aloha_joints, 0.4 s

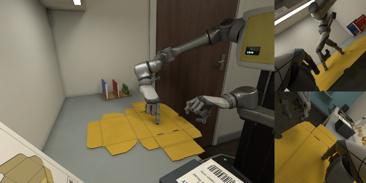R joints 53 43 -60 94 88 -56 -40, 641 -100 15, 5 1 -100, 3 100 1, 70, tips 9 -9 132, 16 108 135, 6 47 80, -11 43 71. L joints 29 33 -84 118 -44 -74 87, 492 0 30, 60 -14 -79, -74 27 -61, 26, tips 15 -21 122, 17 -80 124, 7 -47 80, -11 -43 71. Torso joints 765. Base. Camera 892 441 343, -30 -90 -32, -95 32 -2
[0.513, 0.578, -1.471, 2.054, -0.771, -1.292, 1.517, 0.25, 0.015, -0.021, 0.122, 0.017, -0.080, 0.124, 0.007, -0.047, 0.080, -0.011, -0.043, 0.071, 0.934, 0.759, -1.040, 1.639, 1.538, -0.970, -0.701, 0.68, 0.009, -0.009, 0.132, 0.016, 0.108, 0.135, 0.006, 0.047, 0.080, -0.011, 0.043, 0.071, 0.765, 0.000, 0.000, 0.000]

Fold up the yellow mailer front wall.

[0.546, 0.565, -1.443, 1.900, -0.748, -1.170, 1.590, 0.25, 0.015, -0.022, 0.123, 0.016, -0.080, 0.124, 0.007, -0.047, 0.079, -0.011, -0.043, 0.071, 0.921, 0.750, -1.048, 1.622, 1.547, -0.971, -0.722, 0.53, 0.010, -0.006, 0.133, 0.021, 0.098, 0.138, 0.006, 0.047, 0.080, -0.011, 0.043, 0.071, 0.764, 0.000, 0.000, 0.000]
